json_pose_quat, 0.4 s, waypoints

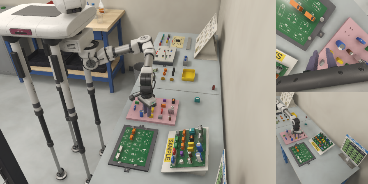R 654 -238 73, 1 0 -100, -76 65 -1, 23. Base. Camera 885 -1240 952, -22 78 -58, 97 24 -4
{"arm": {"position": [0.654, -0.238, 0.073], "rotation": [0.002, -0.418, 0.908, -0.003], "gripper": 0.023}, "base": [0.000, 0.000, 0.000]}

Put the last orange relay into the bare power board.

{"arm": {"position": [0.703, -0.123, 0.063], "rotation": [0.001, -0.117, 0.993, -0.002]}}
